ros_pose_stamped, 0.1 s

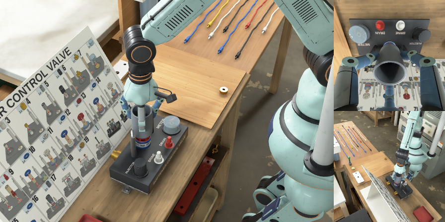R 404 284 154, 0 1 -100, 51 86 1, 52, tips 0 -34 147, 30 17 146, -29 17 146. Base. Camera -49 1047 1067, 31 -63 -71, -89 -45 1
pose: {position: {x: 0.4044, y: 0.2843, z: 0.1537}, orientation: {x: -0.262, y: -0.965, z: -0.004, w: 0.000}}
gripper: {position: 0.0524}
thumb: {thumb_x: 0.0000, thumb_y: -0.0336, thumb_z: 0.1466}
index: {index_x: 0.0304, index_y: 0.0175, index_z: 0.1465}
middle: {middle_x: -0.0292, middle_y: 0.0173, middle_z: 0.1463}
base: {forward: 0.0000, left: 0.0000, turn_left: 0.000}

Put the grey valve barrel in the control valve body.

pose: {position: {x: 0.4044, y: 0.2843, z: 0.1197}, orientation: {x: -0.262, y: -0.965, z: -0.004, w: -0.001}}
gripper: {position: 0.0378}
thumb: {thumb_x: 0.0000, thumb_y: -0.0171, thumb_z: 0.1411}
index: {index_x: 0.0102, index_y: 0.0041, index_z: 0.1377}
middle: {middle_x: -0.0100, middle_y: 0.0058, middle_z: 0.1386}
